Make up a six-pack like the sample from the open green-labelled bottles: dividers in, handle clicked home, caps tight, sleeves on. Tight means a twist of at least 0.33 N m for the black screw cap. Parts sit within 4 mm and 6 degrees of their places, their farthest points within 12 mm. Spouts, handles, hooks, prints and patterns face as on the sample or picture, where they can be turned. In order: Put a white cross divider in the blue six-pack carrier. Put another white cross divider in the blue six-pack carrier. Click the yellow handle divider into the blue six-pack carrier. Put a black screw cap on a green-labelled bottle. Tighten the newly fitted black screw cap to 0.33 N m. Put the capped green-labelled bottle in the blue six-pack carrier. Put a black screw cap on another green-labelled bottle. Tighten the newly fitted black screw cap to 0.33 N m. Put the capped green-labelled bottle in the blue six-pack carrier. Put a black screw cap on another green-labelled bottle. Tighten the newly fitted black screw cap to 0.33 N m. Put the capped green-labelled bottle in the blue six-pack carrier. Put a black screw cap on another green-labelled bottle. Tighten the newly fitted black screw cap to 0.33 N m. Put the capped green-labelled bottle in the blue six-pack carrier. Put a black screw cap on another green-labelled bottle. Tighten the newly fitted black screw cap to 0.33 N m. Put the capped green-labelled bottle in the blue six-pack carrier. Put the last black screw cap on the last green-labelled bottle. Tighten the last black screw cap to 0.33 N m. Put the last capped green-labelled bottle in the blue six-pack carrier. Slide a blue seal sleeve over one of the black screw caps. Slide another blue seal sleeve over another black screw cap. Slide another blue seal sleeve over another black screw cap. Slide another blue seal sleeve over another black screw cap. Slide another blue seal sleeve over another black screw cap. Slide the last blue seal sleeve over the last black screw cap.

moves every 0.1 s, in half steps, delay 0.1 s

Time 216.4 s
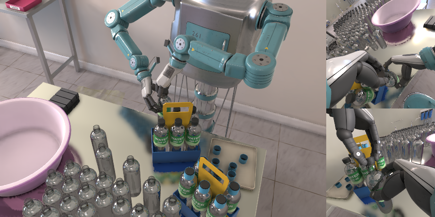C545 R505716467575558467459500409051t516513624i522579625m504580625e447674569 L506695467501596527559478577020t515471624i521437625m504435625e580640430

L501506510469500500500
L500506512464500501500e451482525
L499508509466498502500e457486523
L501508503478500500500e473494516
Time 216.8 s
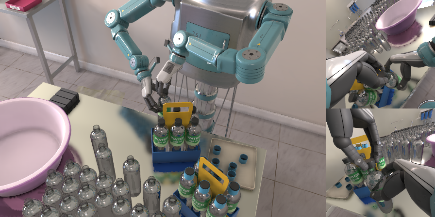C545 R505715467575557467459500409051t515513624i521579625m504580625e447674569 L506696468500600503559497581020t515471624i521437625m504435625e571637434

L500508500e492502505
L501508498e500502500
L500508500
hold
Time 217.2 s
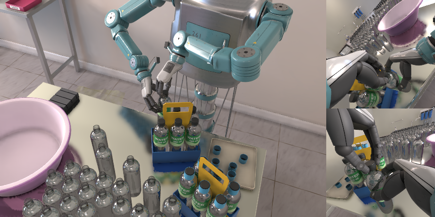C545 R505716467575558467459500409051t515513624i521579625m504580625e447674569 L506698467500600500559500580020t515471624i521437625m504435625e570637435

hold
hold
Rt501526495i499482497 L500502500500540500500t501475491i499516494m501509497
Rt502529494i499481497m501490498 L502502501500580500500t501473490i499518493m501510497
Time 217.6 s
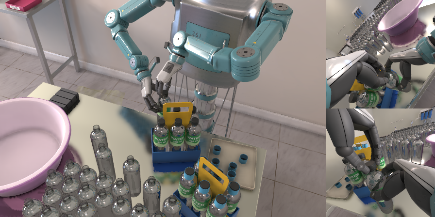C545 R505716467575558467459500409051t515513624i521579625m504580625e447674569 L506698468500600500567500574020t515471624i521437625m504435625e572637433

L506502499500596500500e572470461
L506502499500598500500t502472489
Ri500480496 L504502500500600500500
Rt501529494 L503502499501598498500m500510496e540456485
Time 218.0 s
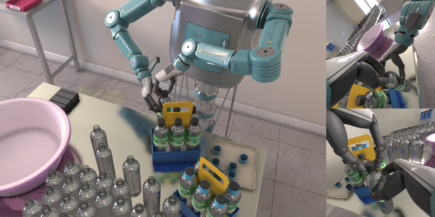C545 R505716467575558467459500409051t516513624i521579625m504580625e447674569 L507698468501600499599499512019t515471624i521437625m504435625e586630427

L504502498503584499500e513440499
L502502497502566501500
L500502496500558500500
L499502497500558500500e494508501
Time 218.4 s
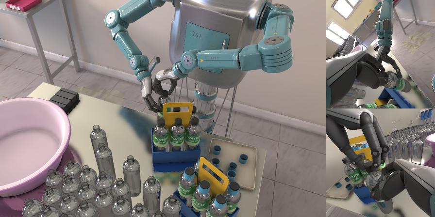C545 R505716467575558467459500409051t516513624i522579625m504580625e447674569 L507698468501600499592499461019t515470624i521437625m503435625e587620427

L498502496500558500500e507562493
L500502496502562501500e509594494
L502502497500568500500
L500502496500582500500
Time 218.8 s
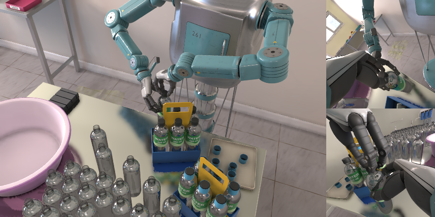C545 R505716467575558467459501409051t516513624i522579625m504580625e447674569 L507698467500600500566500425019t516470624i521437625m503435625e587634426

L499502497500594500500
L499502497500600500500
L499504497500600500500
L498504496500600500500e412502553
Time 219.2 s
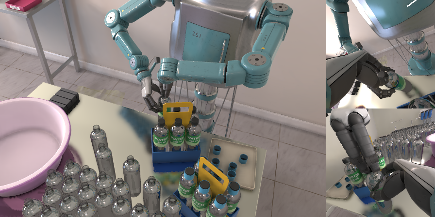C545 R505715467575558467459501409051t516513624i522579625m504580625e447674569 L508698467499600500502500400019t516470624i521437625m503435625e574641433

L498502496498584499500t500483495i499511497m501506498
L498502499498548499500t500497500i500502500m500501500
Lt500501500i500499500m500499500
Lt500501500i500499500m500499500
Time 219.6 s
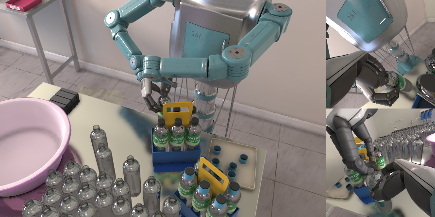C545 R505715467575557467459500409051t516513624i522579625m504580625e447674569 L507698467500600500464500407022t516472625i521436626m503434626e564640440

Lt500501499i500499499m500498499
Lt500502500i500498500m500498500
L498502499500484500500t500505500i500494500m500494500
L500502500500444500500t499505500i500494500m501496500
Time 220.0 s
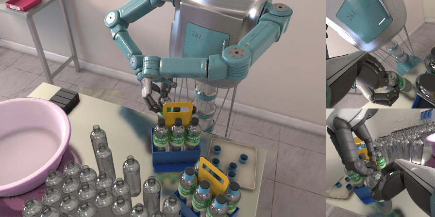C545 R505715467575557467459500409051t516513624i522579625m504580625e447674569 L507699467500600500468500405028t516475624i522432626m503431625e565641439

L502500501500408500500t499503500i500496500m501498500e578498448
L502498501500392500500i500499500
L499498502502392501500
L498498503502398501500e572470465
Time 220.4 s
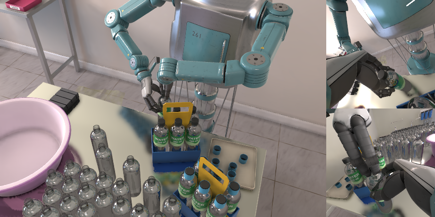C545 R505716467575558467459500409051t515513624i522579625m504580625e447674569 L507699467500600499538499407034t515478624i522429625m504429625e581640429

L498498503502406501500e548438476
Rt502530493 L499498502502418501500
L499500502502430501500
L500500504502436501500e508464498
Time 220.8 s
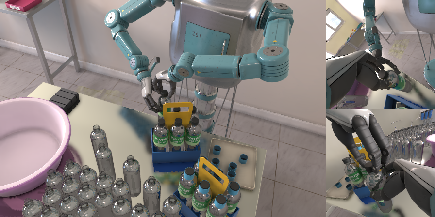C545 R505716467575557467459500409051t516514624i522579625m504580625e447674569 L507699467500600499584499446034t515478624i522429625m504429625e588627426

L500500504503432499500e512516496
L499500502500424500500e515570495
L497498498500414500500
L495498497499404502500
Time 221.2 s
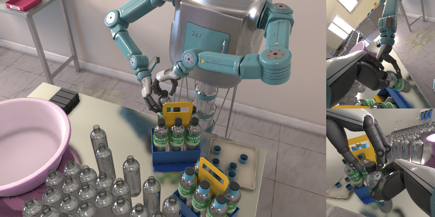C545 R505716467575558467459500409051t516514624i522579625m504580625e447674569 L507699468501600500600499497034t515478624i522429625m504429625e590636426

L494498498499396502500
L495500497499390502500
L497500498499394502500
L500500500500430500500
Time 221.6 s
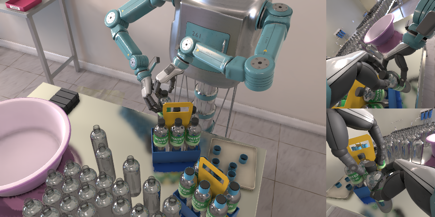C545 R505716467575558467459500409051t516514624i522579625m504580625e447674569 L506698467500600500575500567034t515478624i522429625m504429625e577645432

L500500500498472499500
L500500500498494499500
Rt503529494m499490498
hold
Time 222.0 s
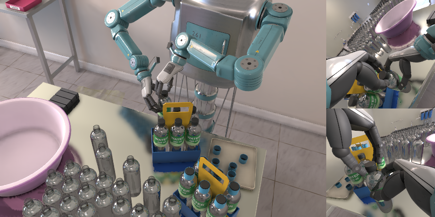C545 R505716467575558467459500409051t516514624i522579625m504580625e447674569 L506698467500600500565500576034t515478624i522429625m504429625e574646434

hold
L500502500t500495500i500505500m500505500
L500502500500502500500
Lt500495500i500505500m500505500
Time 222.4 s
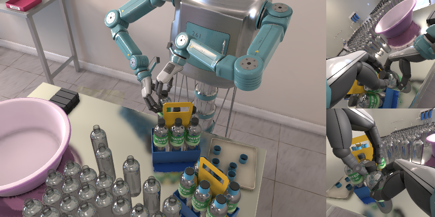C545 R505716467575558467459500409051t516513624i522579625m503579625e447674569 L506698467500600500566500575027t515474624i522432626m504433625e574646434

L500500500501500498500t500496500i500505500m500505500
Lt500501500i500506500m500505500
L500500500500500500500t500495499i499504499m500502499
Lt502483495i499509496m500504497
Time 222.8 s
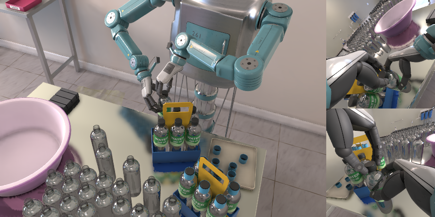C545 R505716467575558467459500409051t516513624i522579625m503579625e447674569 L506698467500600500566500575023t515474625i521436626m504436626e574646434

L500502500500506500500t503472490i499515494m500507496
L500500500500540500500t503472490i499517494m500508497e528484482
L500500500500576500500i499518494m501509497
L503500499500592500500
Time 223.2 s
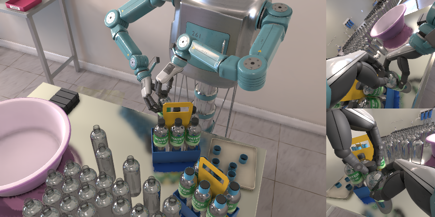C545 R505716467575558467459500409051t517513624i522579625m503579625e447674569 L506699467501600500584499554020t515471624i521436625m504436625e580643430

L503500499500596500500e564466470
L503500499500598500500
Rt501530493m501491498 L500502500501598498500e531450484
L501502498503588499500e509446494
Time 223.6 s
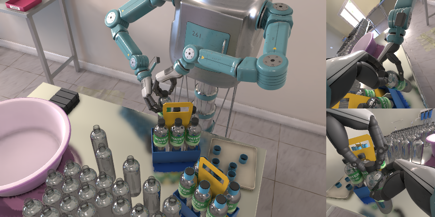C545 R506716467575557467459500409051t516513624i522579625m504579625e447674569 L507699467501600499599498487020t515471624i522436625m504436625e590635426

L499500497502578501500
L498500496499572502500
L498500499499574502500e490552505
L500500500500576500500
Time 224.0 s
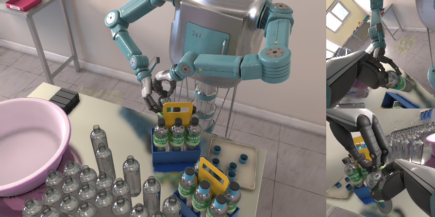C545 R505716467575558467459500409051t517514624i522579625m504579625e447674569 L507699467500600499578499437020t516471624i522436625m504436625e589635426

L501500498503570499500
L500500500500560500500
L499500502500554500500t497474490i499519493
L499500502500552500500
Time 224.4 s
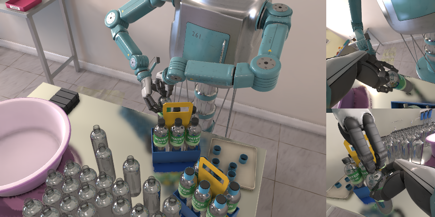C545 R505716467575558467459500409051t517513624i522579625m504579625e447674569 L507699467500600500543500410019t521471624i521436625m504438625e583642429

Rt500530493 L500500500500550500500
L500500500497550501500t493474490m500506497
L500500500497540501500
L500500500500528500500t490474490
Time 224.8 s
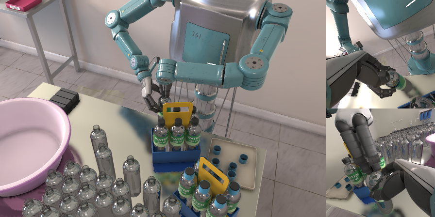C545 R505716467574558466459500409051t517513624i521579625m504579625e448674569 L506699467500600500511500401018t523470624i521436625m504439624e575644433

L500500500500520500500
L500500500500518500500
L500500500498518499500t489475490m501505498
Rt499530493 L500500500498518499500
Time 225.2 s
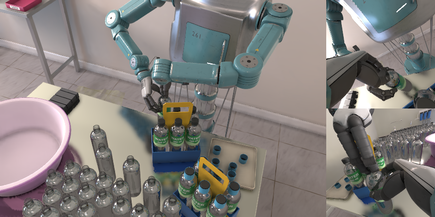C545 R505716467574558466458500409051t517513624i521579625m504579625e448675569 L506699467500600500499500400018t523470624i521435625m503439624e572644435

L500500500500518500500t487475490
L502500501500520500500
R500500500500500500500 L500500500500498500500t485475490
Rt497530494i500481497
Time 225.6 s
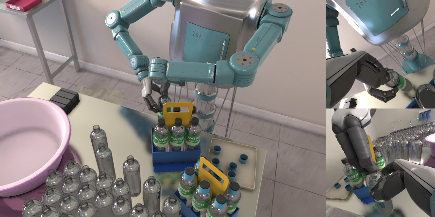C545 R505716467574558465457500410051t517513625i521578625m504579625e448675570 L506699467500600500493500400017t523470624i521435625m503439624e570644436

hold
hold
hold
Lt487478492i500517494m501504498
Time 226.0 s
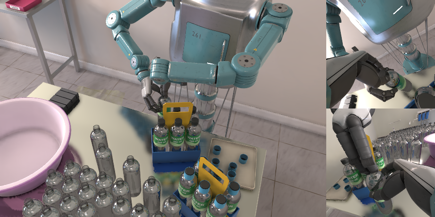C545 R505716467574558465457500410051t517513625i521579625m504579625e449675570 L506699467500600500495500400018t522470624i521435625m503439625e571644436

Rt497522496i500486498m500494499 L501500503t494491497i500507498m501502499
Rt499508500i500495500m500498500 Lt500501500i499500500m500499500
Rt500499500i500501500m500501500 L499500502500504500500i499499500
Ri500501500m500501500 Lt498502500i500499500m500498500
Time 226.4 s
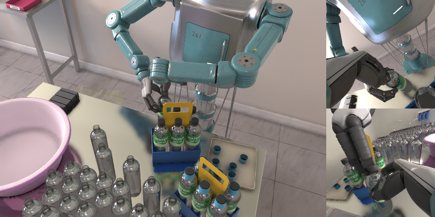C545 R505716467574558465457500410054t517511625i522579625m504580625e448675570 L506699467500600500494500400020t525472624i521434626m503438625e571644436

Rt500499500i500502500m500502500 L500500500500496500500t498502500i500498500m500497500
Rt500499500i500502500m500502500 L503498499498470499500t497504500i500496500m500494500
Rt500495499i500505500m500505500 L503498499500442500500t494510500i500492499m500489500
Rt499490499i500510500m500510500 L504498498500426500500t493508501i500494500e566492464
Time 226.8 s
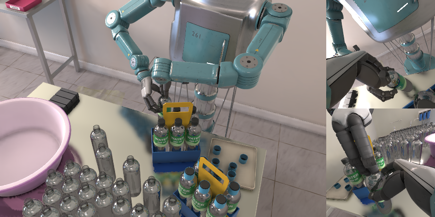C545 R505716467574558466458500409060t517508625i522583625m504583625e448675570 L507699467500600499515499401031t521477624i521429625m503431625e576645433

Rt498492499i500510500m500510500 L504498500500428500500m501495501
Rt498496500 L503498502502454501500t497501500
L501498503502482501500
Lt499499500
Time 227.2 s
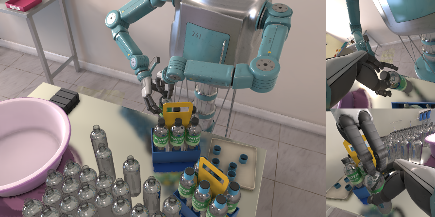C545 R505716467574558466458500409077t515501624i522593625m504592625e448675570 L507698467500600500548500412040t516481624i521426626m504426626e585643428

hold
hold
hold
R491498504 L504502498t499497500i500504500m500503500
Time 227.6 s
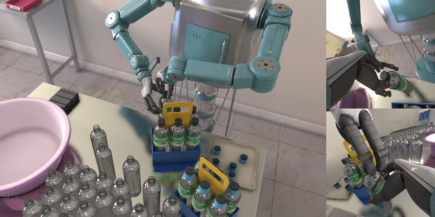C545 R505716467574558466458500409077t515501624i522593625m504592625e448675570 L507698467500600500548500412040t516481625i521426626m504426626e585643428

R479498510 L508502495t500496499i500504499m500502499
R459496519 Lt500489498i500508499m500504499
R446494529 L503500499t500496500i500505500m500505500
R447488542 Lt500498501
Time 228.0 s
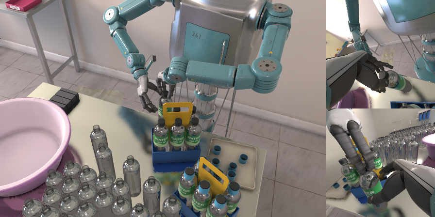C545 R498715471574558466458500409077t515501624i522593625m504592625e444668573 L508698467500600500548500412026t515473624i521432625m504430625e586643428

R461484551 Lt500504501i500499500m500504500
R478486543 Lm500505500
R491490530 Lm500505500
R498496515 Lt500498500i500501500m500500499
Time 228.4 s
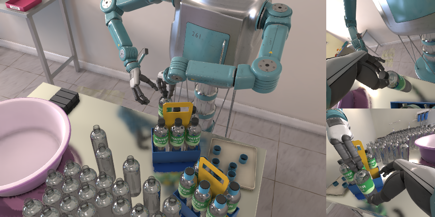C545 R492712480574558466458500409077t515501624i522593625m504592625e442659581 L508698467500600500548500412028t515477625i521432625m504436625e586643428

Lt501488498i500506499m500501499
Lt501481495i500511497m500504498
Lt501485496i500509498m500505499
L500496500i500509497m500506498
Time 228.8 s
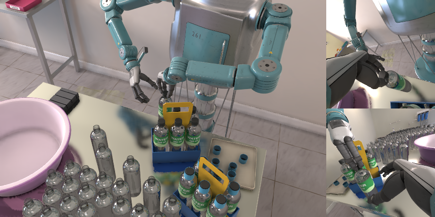C545 R492712480574558466458500409077t515501624i522593625m504592625e442659582 L508699467500600500548500412021t515471624i521434625m504435625e586643428

L500494500
L500486500500498500500t501486496i499510497m500507498
L498474499500494500500t501483495i499511497
L497462498500484500500t502481494i499512497m501507498
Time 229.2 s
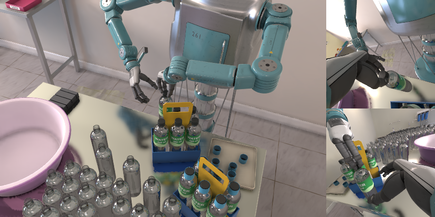C545 R492712480574558466458500409077t515501624i522593625m504592625e442659582 L508696467500600500550500413021t515472624i521435625m503436625e586642428

L492450495500472500500t502479493i500513496m501508497
L488444490500466500500i500514496e513456491
L482442484500466500500e512454493
R500500500 L477442476501466503500m500509497e508458495
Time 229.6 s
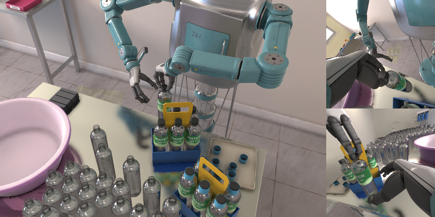C545 R492712480574558466458500409077t515501624i522593625m504592625e442659582 L506686464501600500568499426020t516471624i522435625m504436625e588634426

L476446471502464501500e507460497
L478450464500464500500
L479456458500466500500
L485464453500468500500
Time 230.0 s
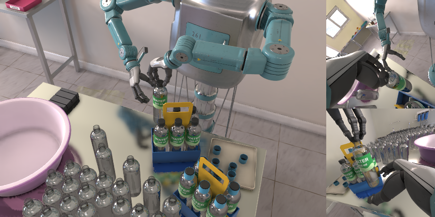C545 R492712480574558466458500409077t515501624i522593625m504592625e442659582 L501676457500600500584500446020t516471624i522436625m503437625e589626426

L492470452500470500500
L500476455499476502500
L505482458499486502500
L505488465500494500500
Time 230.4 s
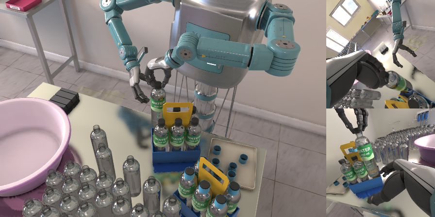C545 R492712480574558466458500409077t515501624i522593625m504592625e442659582 L500671447500600500592500462020t516471624i522436625m503437625e593624425

L504492474
L504494486
L504496493498500499500
hold
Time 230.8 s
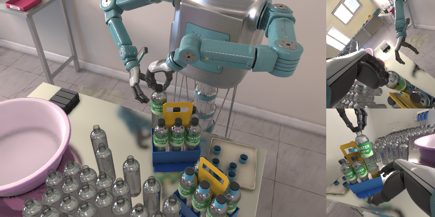C545 R492712480574558466458500409077t515501624i522593625m504592625e442659582 L501670443500600500593500462020t516471624i522436625m503437625e594624425

hold
hold
hold
hold
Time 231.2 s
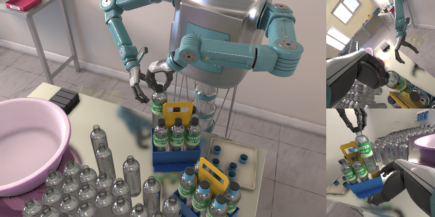C545 R492712480574558466458500409077t515501624i522593625m504592625e442659582 L501670443500600500593500462020t516471624i522436625m503437625e594624425

hold
hold
hold
hold
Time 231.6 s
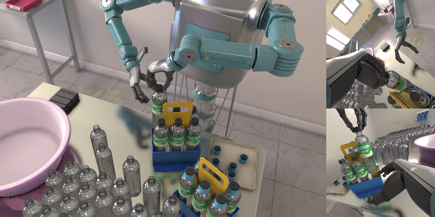C545 R492712480574558466458500409077t515501624i522593625m504592625e442659582 L501670443500600500593500462020t516471624i522436625m503437625e594624425

L500496500
L500498500
L499504497m501509496
L500512496
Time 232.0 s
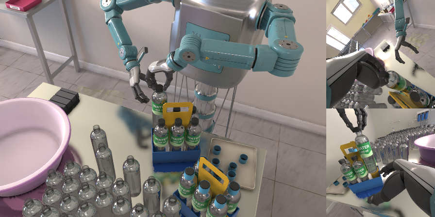C545 R492712480574558466458500409077t515501624i522593625m504592625e442659582 L501671443500600500593500462020t516471624i522436625m504437625e594624425

L502516494
L502520494e506506499
L502522494e503506499
L500526496e503512499
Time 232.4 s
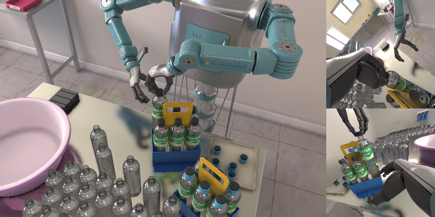C545 R492712480574558466458500409077t515501624i522593625m504592625e442659581 L501675442500600500593500462020t516472624i522436625m504437625e594626424

L500532496e498520499
L499538497e503520499
L500544500e500522500
L502548504e500524500
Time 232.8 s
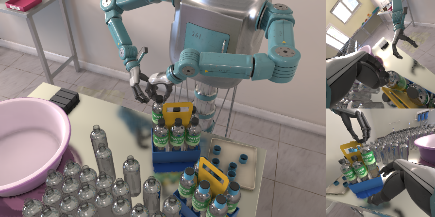C545 R492712480574558466458500409077t515501624i522593625m504592625e442659581 L501684441500600500593500462020t516472624i522436625m504437625e594630424

L503556502e497528501
L503550502e502526501
L502536501e499518502
L502524501e502512501
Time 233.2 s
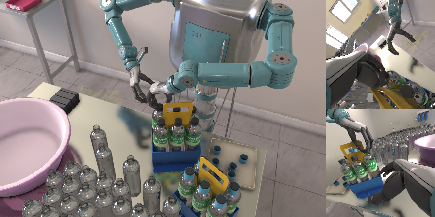C545 R492712480574558466458500409077t515501624i522593625m504592625e442659581 L502695442500600500593500462020t516472624i522436625m504437625e594636425

L500516500e497506501
L500514500500502500500t501487497i499508498m501506498
Lt500498500i500501500m500501500
Lt500501500i500499500m500499500
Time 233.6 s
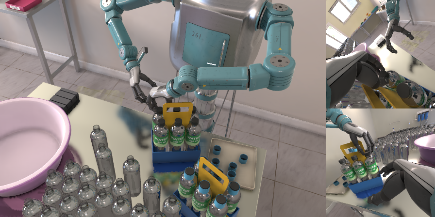C545 R492712480574558466458500409077t515501624i522593625m504592625e442659582 L502697442500600500592500462022t516473624i522435625m504437625e593637425

Lt500501500i500498500m500498500
Lt500501500i500498500m500498500
Lt500502500i500498500m500497500
Lt499506500i500494500m500493500
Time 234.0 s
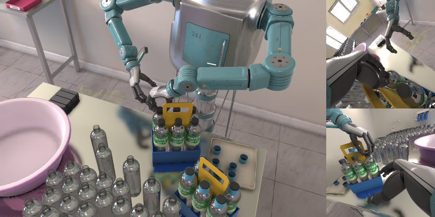C545 R492712480574558466458500409077t515501624i522593625m504592625e442659582 L502697442500600500592500462026t516475625i522433625m504434626e593637425

Li500495500
Lt499503500i499497500
hold
L500496500t500499500
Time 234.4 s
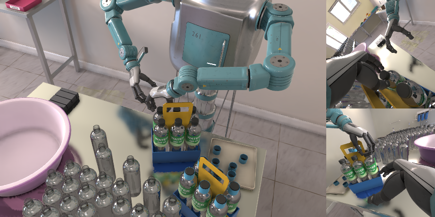C545 R492712480574558466458500409077t515501624i522593625m504592625e442659582 L502698442500600500592500462036t515480625i521428625m504428626e593637425

L500484500
L503466502500498500500t500502500i500497500m500497500
L515442507500492500500
L528426508500486500500
